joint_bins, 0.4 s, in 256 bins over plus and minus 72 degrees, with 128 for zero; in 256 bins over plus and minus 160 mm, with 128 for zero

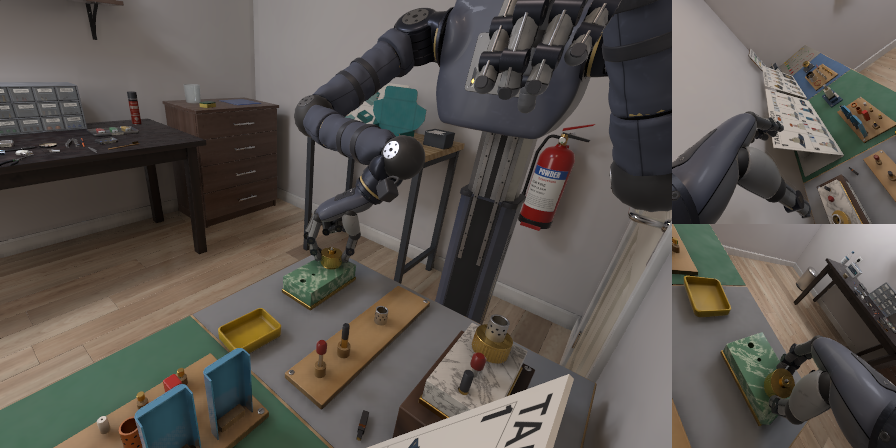R joints 54 20 -81 98 27 -114 128, 492 -106 60, 1 1 -100, 51 -86 0, 34, tips 14 23 124, 24 72 125, 6 72 125, -10 43 56, -22 42 51. L joints 58 13 -20 105 17 -111 24, 609 165 387, 17 0 -98, -98 0 -17, 96, tips 15 12 123, 21 -106 124, 4 -106 125, -13 -107 122, -28 -104 102. Torso joints 802. Camera 940 250 404, -71 -56 -44, -64 76 7

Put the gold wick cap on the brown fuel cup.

144 121 113 112 163 127 169 50 128 128 128 128 128 128 128 128 128 128 128 128 128 128 128 128 128 128 128 128 128 128 255 128 128 128 128 128 128 128 128 128 128 128 128 128 128 128 128
